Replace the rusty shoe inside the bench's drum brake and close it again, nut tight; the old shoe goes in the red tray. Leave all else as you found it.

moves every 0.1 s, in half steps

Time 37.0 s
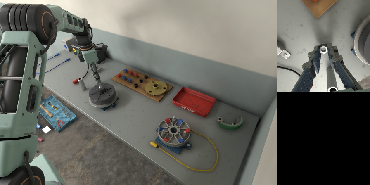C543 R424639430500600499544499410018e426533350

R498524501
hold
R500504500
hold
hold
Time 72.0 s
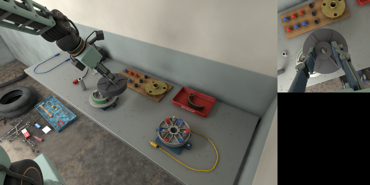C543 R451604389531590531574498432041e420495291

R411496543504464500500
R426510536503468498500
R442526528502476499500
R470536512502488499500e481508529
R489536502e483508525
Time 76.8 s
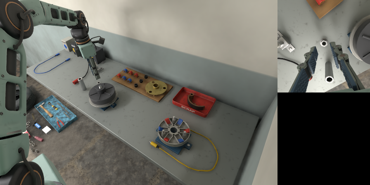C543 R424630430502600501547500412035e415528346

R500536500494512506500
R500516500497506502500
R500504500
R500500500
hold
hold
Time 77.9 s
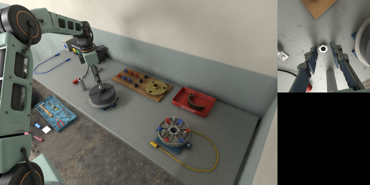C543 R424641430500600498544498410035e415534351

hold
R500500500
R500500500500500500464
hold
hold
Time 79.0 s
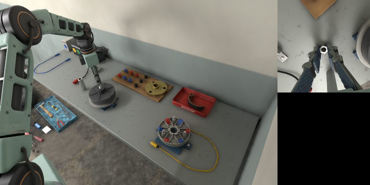C543 R424642430500600498544498410018e415534351

R500454500500494500500
R500430500500488500500
R500418500500484500500
R502406496500482500500
R506410484498480501500
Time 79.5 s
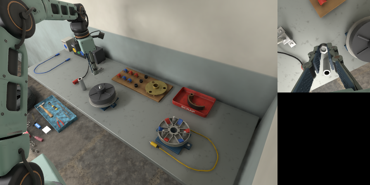C543 R424620430500600499555499417018e416527346

R518434458498478501500e506452458
R528460429500478500500
R533482414500480500500
R535494411498480501500
R536502412497480499500
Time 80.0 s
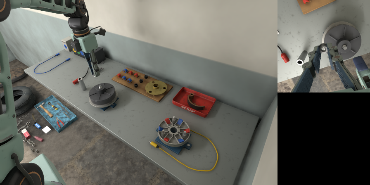C543 R432613410500600499571500429018e420512330

R535504418499484498500
R524510437497488499500
R516516461497492499500
R507514486
R504506495
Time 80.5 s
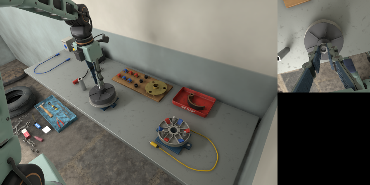C543 R437615398500600498576499436018e422506321

R501502497500500500500
hold
hold
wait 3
R499500503
hold
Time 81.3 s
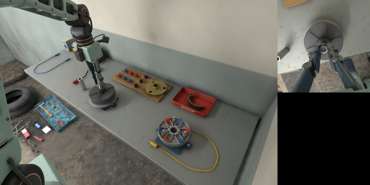C543 R437615398500600498576499436018e422506321

hold
hold
R501506497
R501512497
R500514500
R501512502500504500500
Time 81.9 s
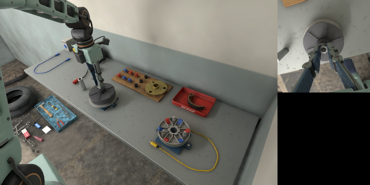C543 R437618398500600498576499435018e422506321

R502506499500520500500
R501506502500540500500e486504504
R501506502500570500500
R501506502500594500500
R501506502500604500500
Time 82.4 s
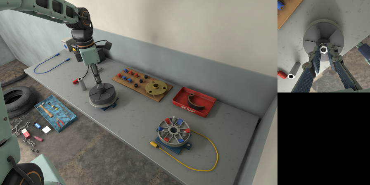C543 R437618398500600499528499404018e419507322

R501506502500608500500e475504506
R501506502500608500500
R500506500500608500500
R500506500498608501500
R500506500497610499500e472510511
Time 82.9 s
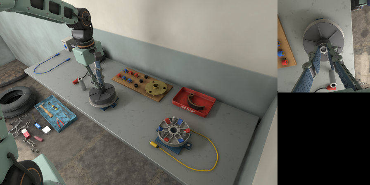C543 R437618398500600499434499425018e414508323

R500506500497608499500
R500506500499608498500
R500506500500608500500e470510510
R500506500498608501500
R500506500497608499500
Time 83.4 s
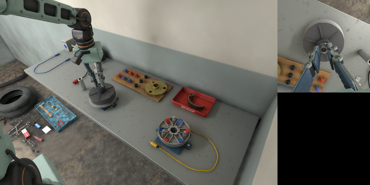C543 R437618398500600499401500514018e406510325

R500508500497610499500
R500508500497608499500e465518513
R500508500497608499500e461520513
R500508500497606499500e464520514
R500508500497608499500e464520514
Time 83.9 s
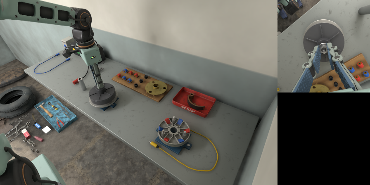C543 R437618398500600499457501591018e398513327

R500508500497608499500e464524514
R500508500499610498500e462526515
R500508500499610498500e462528515
R500508500497608499500e463530517
R500508500497608499500e464532518
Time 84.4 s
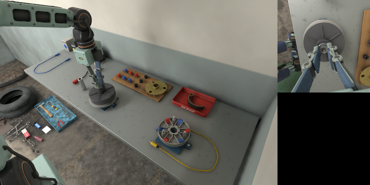C543 R437618398499600499554501584018e389520330

R500506500497604499500e466532517
R500504500497590499500
R501504502497570499500
R501504502499540498500
hold
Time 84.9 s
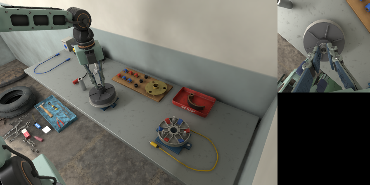C543 R437618398500600499593501538018e383525333

hold
R501504502500500500511
hold
R500502500
hold
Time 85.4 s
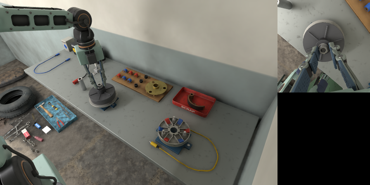C543 R437618398500600499593501538029e383525333

R500502500499496498500
R500502500500472500500
R500502500500442500500
R501502497500416500500e522478490
R500500500501398502500
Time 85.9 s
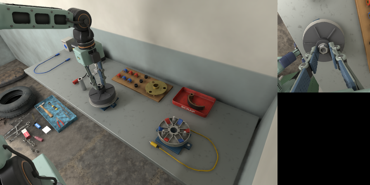C543 R437618398500600498564501577029e386522332

R498498501501394502500
R501498502503394501500e532474487
R500498500502394499500
R499498498500390500500
R500498500501392502500
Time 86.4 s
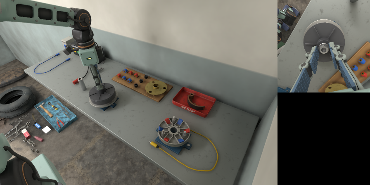C543 R437618398500600498469502595029e395515328

R500500500501394502500e531484489
R500500500503392501500
R498500501500390500500
R501498502500390500500
R501500502501394502500e526488493
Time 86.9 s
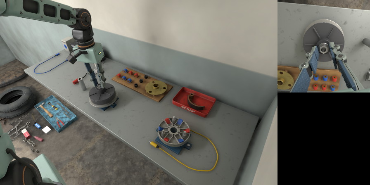C543 R437618398500600498403500523029e404511326

R500500500501394502500
R499500498500394500500
R500498500502392499500
R500498500503392501500e522494493
R500500500501390502500
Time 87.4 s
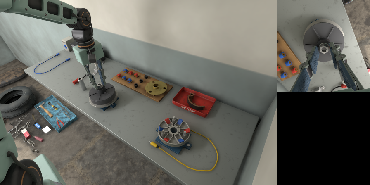C543 R437618398500600499429499430029e411508323

R500500500500394500500
R500498500500394500500
R500500500500392500500
R500502500500392500500
R500500500501392502500e517496496
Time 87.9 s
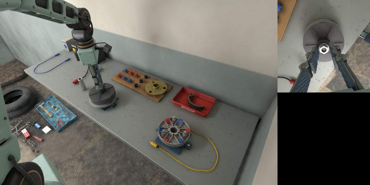C543 R437618398500600498521498402029e418507322

R500498500501392502500
R500500500500396500471
R500500500500426500500
R500500500500458500500
R500500500500482500500
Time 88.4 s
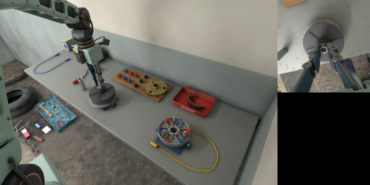C543 R437618398500600498578499438019e422507322

hold
hold
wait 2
R500500500500528500500
R500500500500560500500
R500500500500584500500e479502501
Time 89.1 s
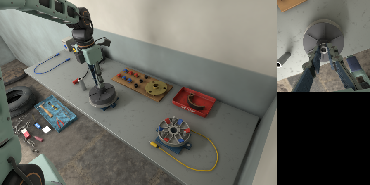C543 R437618398500600498563498423018e421507322

R500500500500596500500
R500500500500604500500
R500500500500606500500
R498500501499604498500e474504505
R498500501499606498500
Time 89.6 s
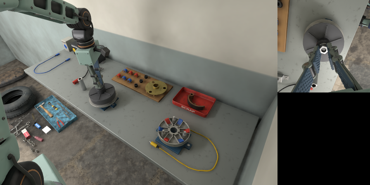C543 R437618398500600499474498403018e415507323

R498500501499604498500
R498500501500604500500e474506507
R499502503500606500500
R499502503500606500500
R499502503500606500500
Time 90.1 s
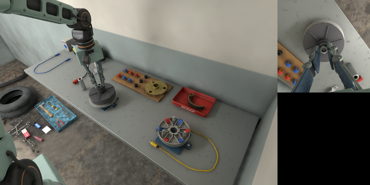C543 R437618397500600499405500468018e409509324

R499502503497606499500e470512510
R499502503498604501500
R499502503500604500500
R501502502499606498500e466514510
R501502502499606498500
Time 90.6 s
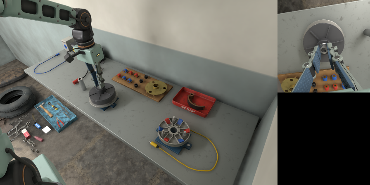C543 R437618398500600498421501561018e401512326

R501504502499606498500
R501504502499604498500e465522513
R501504502499606498500
R501504502499606498500
R501504502497604499500e463526517
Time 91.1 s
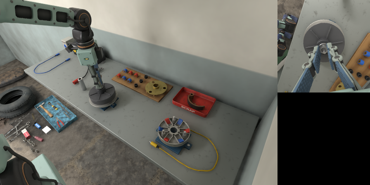C543 R437618398500600499509501600018e393517329

R501504502497604499500
R501504502499606498500
R500504500499604498500e465534516
R500504500497588499500
R500504500497568499511
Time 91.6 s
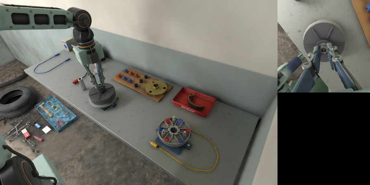C543 R437618398500600499585501552018e384524333

R500504500499538498500
hold
hold
hold
hold
hold
